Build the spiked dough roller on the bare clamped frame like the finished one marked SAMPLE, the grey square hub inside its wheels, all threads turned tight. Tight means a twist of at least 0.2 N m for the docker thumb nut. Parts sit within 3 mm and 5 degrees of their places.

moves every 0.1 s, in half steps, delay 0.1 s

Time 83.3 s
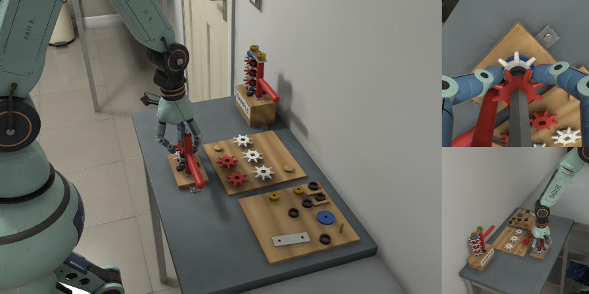C538 R475673479505600497585497552044t500476647i524514646m469520647e432537456

Rt500490500i504502501m496500499
Rt500499501i502501501m503497500
Rt500503500m507496500
hold
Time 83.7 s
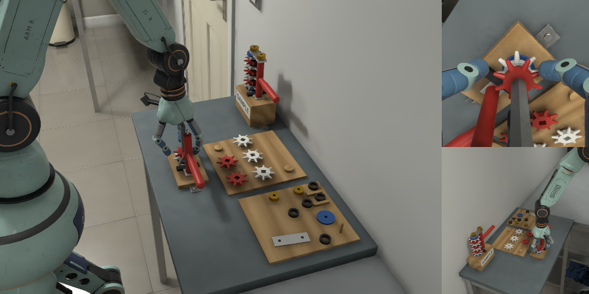C538 R475673478505600497585497552058t500463647i529517647m465520647e432537456

Rt500501500
hold
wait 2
R500472500
R500442500t500505500i496497500m505497500
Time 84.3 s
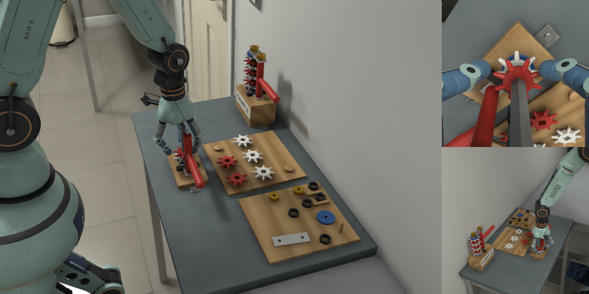C538 R475673478505600497585497552054t500465647i530517647m469518647e432537456

R498418499m509495500
R503404499t500505500i495497500m504497500
R514400492500498500500t500505500i495498500m504497500
R529410480499496502500t500505500i496498500m503498500
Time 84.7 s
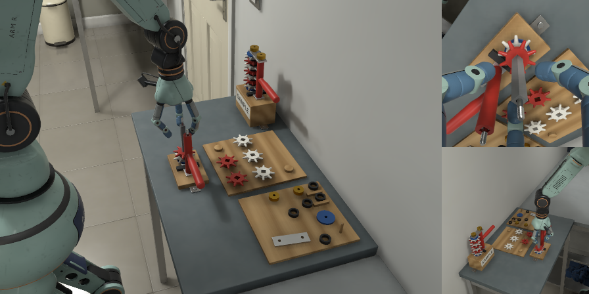C538 R475657478506600498585496552043t500470647i526515647m476514647e420531449

R555452461499496502500t500503499i496498499m505497499
R579494446499494502500t500501500i499499500m501500500
R590520439501494503500t500501500
R591528437499494502500m499501500
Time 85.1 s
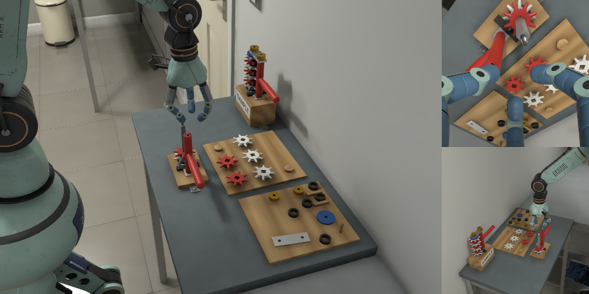C538 R485645471505600498583497555034t500474646i522513646m479512646e418531446

R589530437499494502500
R589530437499494502500
R587530436500494500500
R587532436500494500500
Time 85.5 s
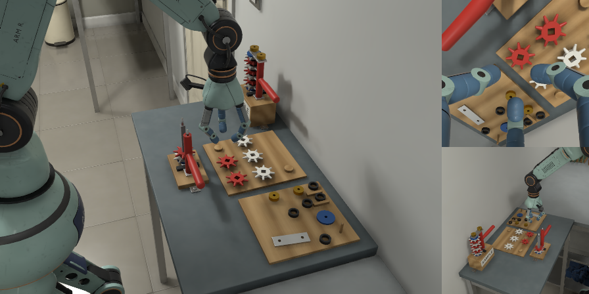C538 R504651457502600499581499559035t500475646i522513647m478513646e435537446

R590532436498494499500
R591532437498494499500
R588532439500492500500
R585538440500492500500
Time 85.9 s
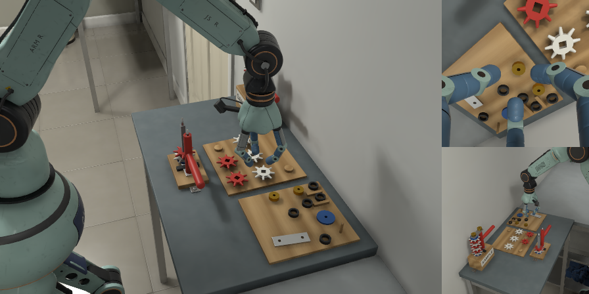C538 R523657443501600499578500563035t500475646i522513647m478513646e450547442

R574554445500494500500
R564568455500496500500
R541568472
R517558487
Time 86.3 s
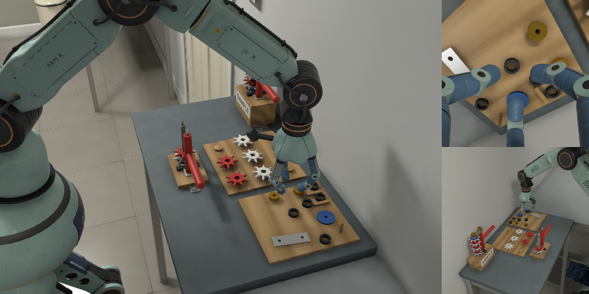C538 R539668432499600500575500566035t500475646i522513647m478513646e465561437

R505536496
hold
hold
hold
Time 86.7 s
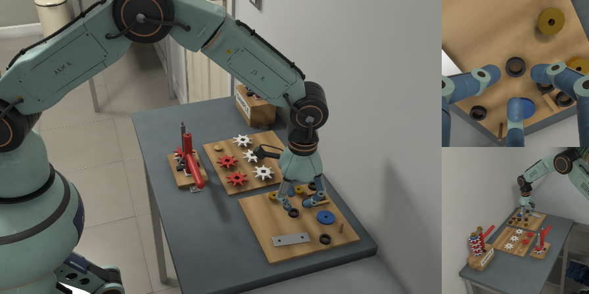C538 R542676430500600500575500566035t500475646i522513647m478513646e469566436

R500520500
R502538501
R502542501
R500536500
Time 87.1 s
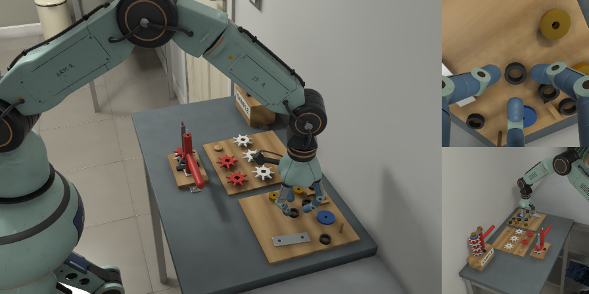C538 R542681430500600500575500566035t500475646i522513647m478513646e471568436

R497522501
hold
R500506500t500504500i496498500m504498500
hold
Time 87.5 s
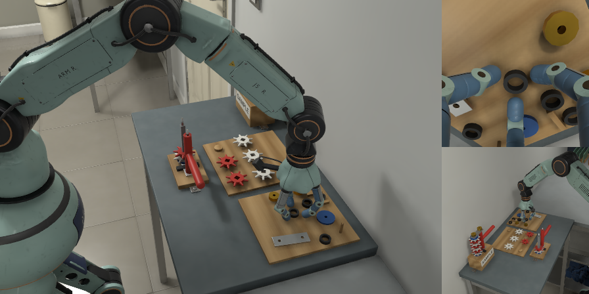C538 R542684430500600500575500566034t500476646i522513646m478513646e472570436

Rt500504500m504498500
Rt500504500i496498500m504498500
Rt500504500i496498500m504498500
Rt500504500i496497500m504498500
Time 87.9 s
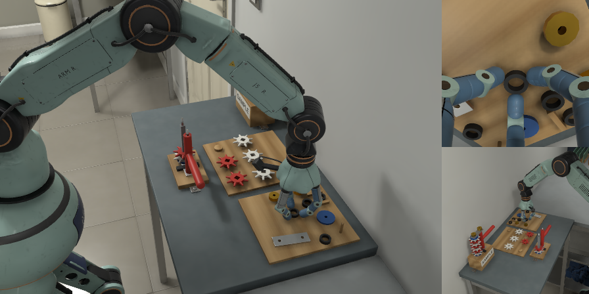C538 R542684430500600500575500566025t500480646i518511646m483510646e472571436

Rt500499500i501500500m501499500
Rt500503499i496498498m504498498
hold
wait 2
R499486502m503498499
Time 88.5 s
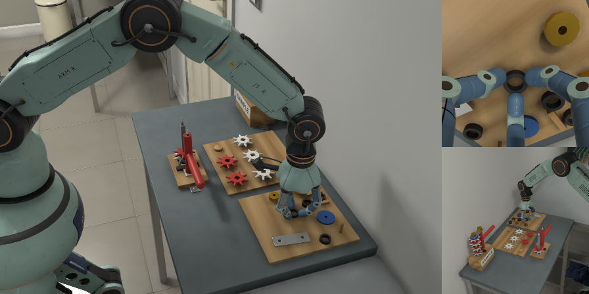C538 R542684430500600500575500566022t500481646i516510646m484509646e472571436

R494464506
R480444516i497497499
R461436528
R444442540
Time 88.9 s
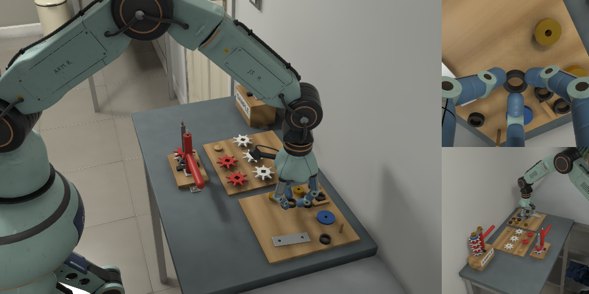C538 R539675432500600500575500566022t500481647i517510646m484509646e468565437

R432454549
R426462555
R425464557
R426464555
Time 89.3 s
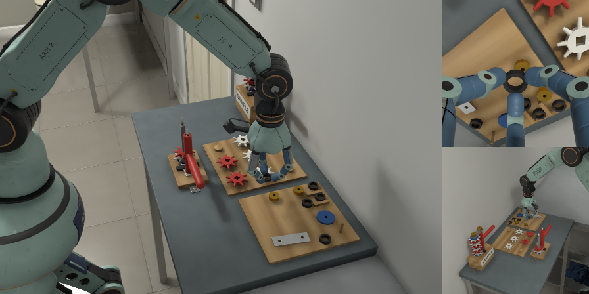C538 R524666443501600500575499566022t500481647i517509646m484509646e456552442

R424464554
R423464556
R425464557501500503500
R426462555
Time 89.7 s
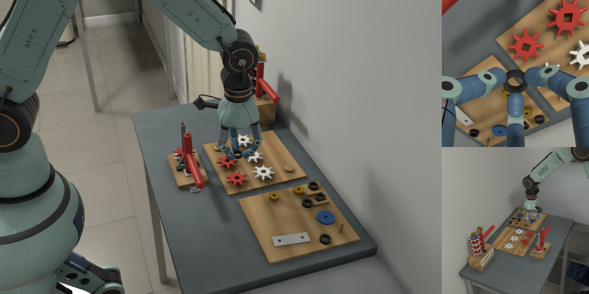C538 R508658455501600500575500566022t500481647i517509646m484509646e443541446

R427464553i496499498
R426464555
R426464555
R427468553
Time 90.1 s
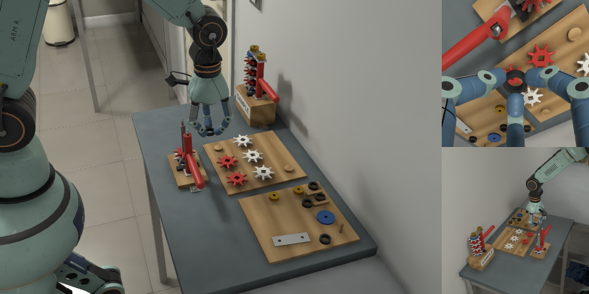C538 R492650467501600499575500566022t500481647i516510646m484509646e428534448

R430474551
R444488540
R460502529501500503500
R480506516i498498499
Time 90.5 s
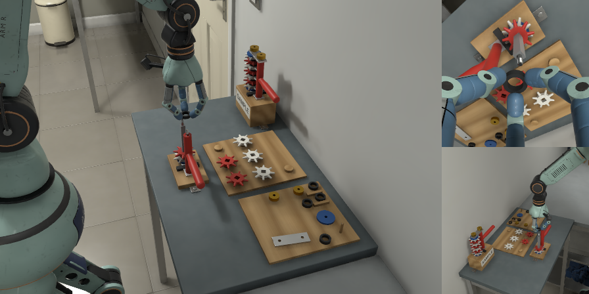C538 R478646477501600499575500566022t500481647i516510646m484509646e417530447

hold
hold
hold
R499512502498500499500
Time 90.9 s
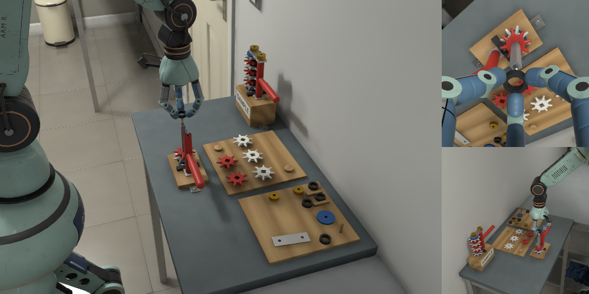C538 R477646478500600499575501566022t500481647i516510646m484509646e417530447

R499522502497498498500
R499530502
R502532501
R500528500
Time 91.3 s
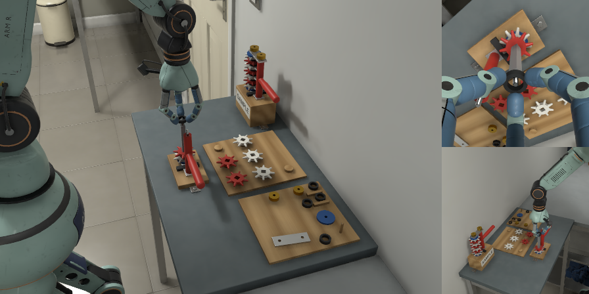C538 R476652478500600498574501567022t500481647i516510646m484509646e419531448

R500524500
R498530499
R498542499
R500556500
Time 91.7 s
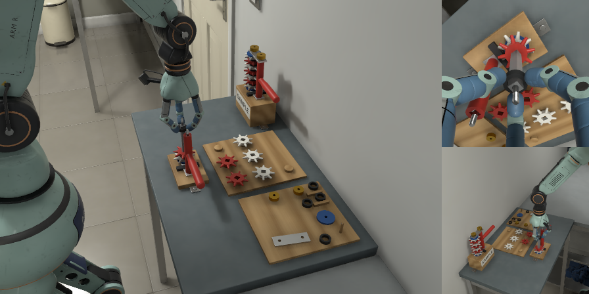C538 R476658478500600498574501567022t500481647i516510646m484509646e423533450

R500568500
R500562500498502499500
R498546499i498498500m503498499
R498524499500500500500t500501500i499499500m501499500
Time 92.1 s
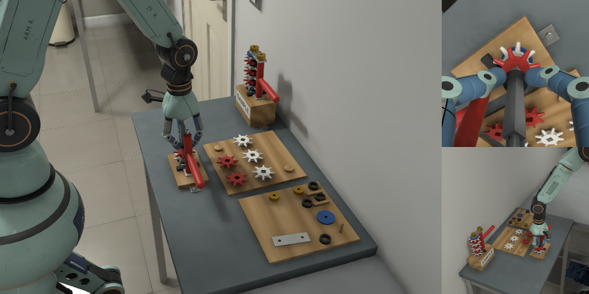C538 R476671478500600497575502566022t500481647i516510646m484509646e432537455

Rt500499500i501501500m499501500
R500500500t500496500i503502499m497502500
R500500500t500496500
Ri502501500m497502500
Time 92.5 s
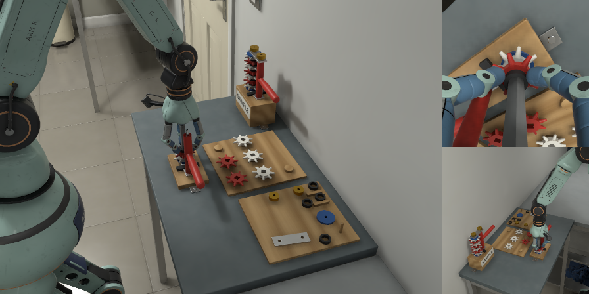C538 R476673478500600497575502567027t500479647i518511646m482511647e434538457

Rm498501500
hold
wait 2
R500476500t500488500i510506501m490506500
R500448500t500487500i512506501m488506500
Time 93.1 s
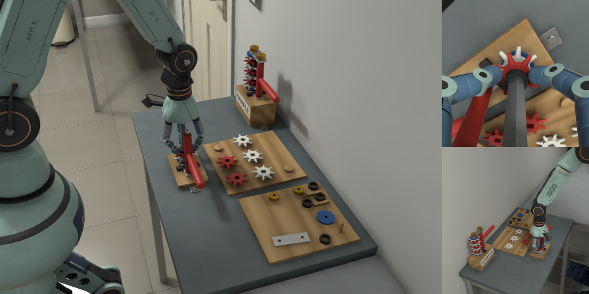C538 R476673478500600497575502567032t500476647i520512646m480512647e434538457

R500424500i510505500
R503410499
R515410495500502500500
R531422491500508500500
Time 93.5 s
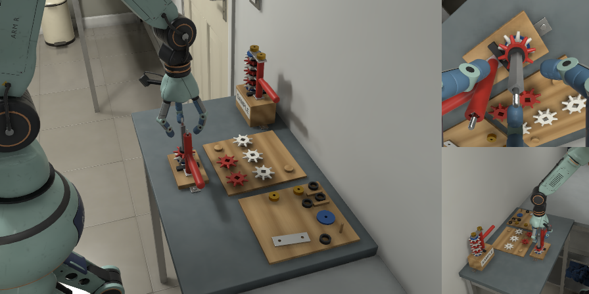C538 R477655478501600497575501566056t500464647i531518647m469518647e424533451

R560464483502514501500
R586508479502520501500
R598530476499522502500
R598532476500522500500
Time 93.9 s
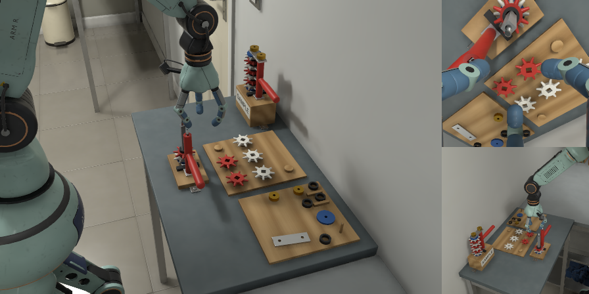C538 R491650474500600498582501557057t500464647i532518647m468518647e425533449

R593532476501522498500
R594534474501522498500
R596538475501522498500
R592544477501522498500
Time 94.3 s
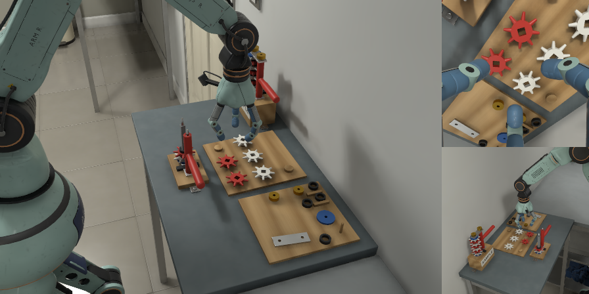C538 R512657469499600499590501543057t500464647i532518647m468518647e442542452

R577556479501520498500
R562566484501518498500
R540566489501512498500
R517556496
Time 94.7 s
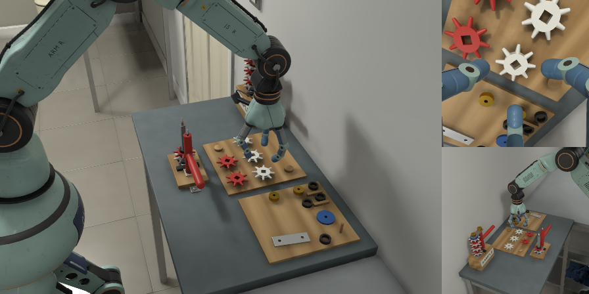C538 R527669464498600500595501530057t500464647i532518647m468518647e458554452

R506532499
R500510500
hold
hold
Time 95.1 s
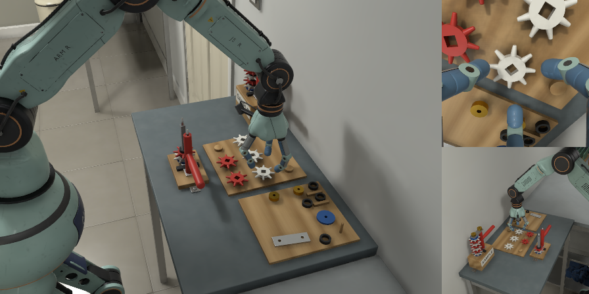C538 R528675464499600500596501529057t500464647i532518647m468518647e462559452

R500518500
R501536498
R501540498
R500532500499500497500
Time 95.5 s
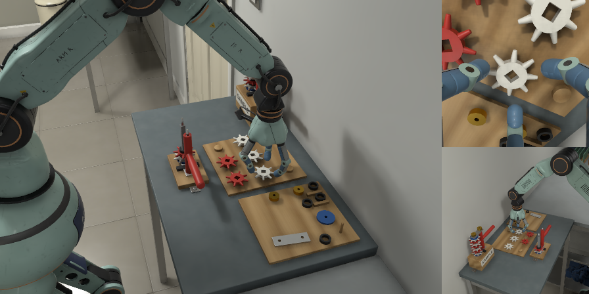C538 R528680464499600500596501529057t500464647i532518647m468518647e463561452

R499518502
R500506500
hold
Rt500506500i496498500m505498500
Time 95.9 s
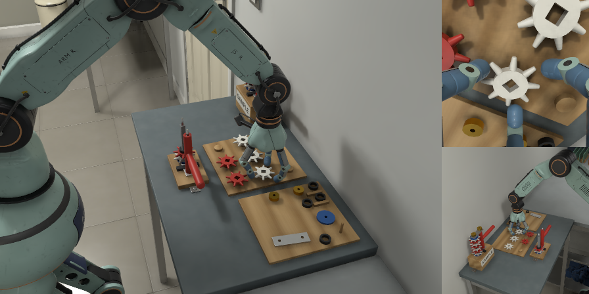C538 R528683464500600500596500529057t500464647i532518647m468518647e465563453

hold
Rt500506500i496498500m505498500
Rt500506500i496498500m505497500
Rt500506500i496498500m502499500
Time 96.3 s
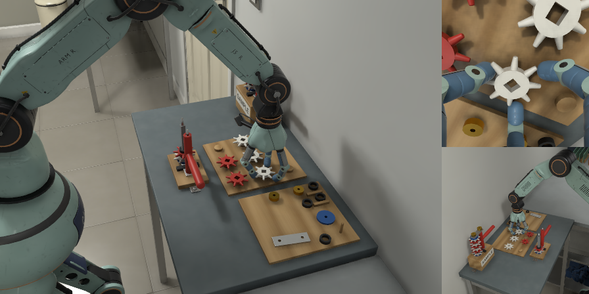C538 R528683464500600500596500529047t500470647i528516647m473516647e465563453

Rt500502499i500499500
Rt500504498i497497499m505495498
hold
Rt500505499i496498499m505494498
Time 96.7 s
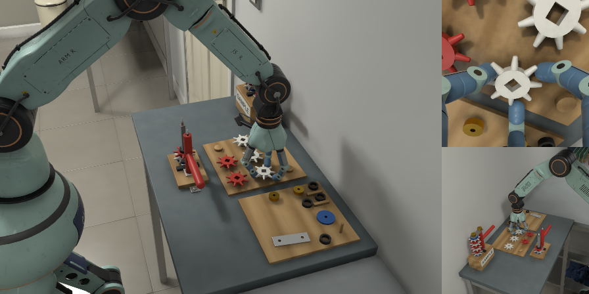C538 R528683464500600500596500529043t500471647i525515646m475516647e465563453

Ri498499500
hold
hold
R497478501500498500500
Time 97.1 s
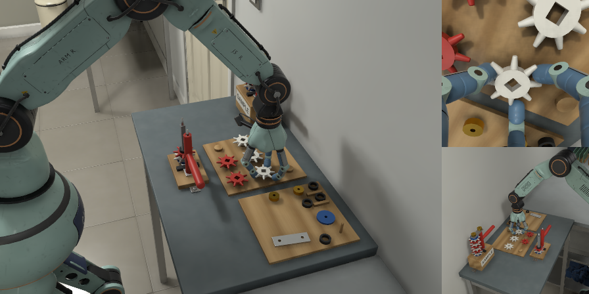C538 R528683464500600500596500529041t500472647i523514646m475516647e465563453

R493452503500496500500
R480428506500492500500i501499499m503494498
R460418511500486500500
R440422517500482500500
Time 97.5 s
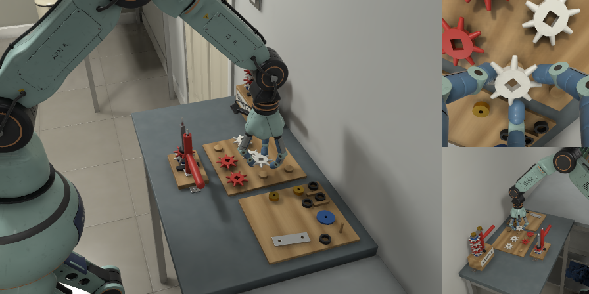C538 R525672465501600500594499534041t500471647i523514646m475516647e460557452

R422436522499482502500
R411446525499484502500
R403452527502484501500
R403456527502482501500
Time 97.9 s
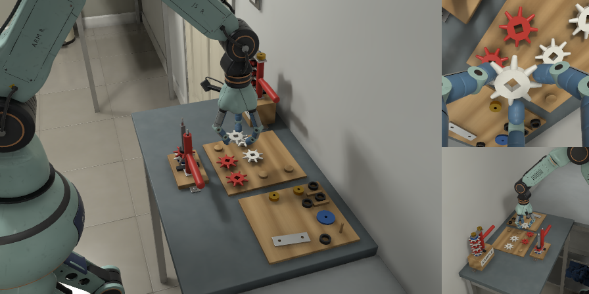C538 R508658470501600500589499546041t500471647i524514645m475516646e444543452

R403456527499482502500
R405458528499484502500
R410464526501484503500
R426482520501488503500
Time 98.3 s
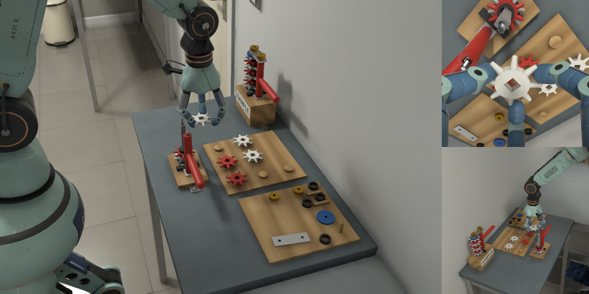C538 R487649476502600500582499557041t500471647i524514645m475516646e426533449

R444498514501492503500
R470504510t500505498i501500501
hold
R500500500
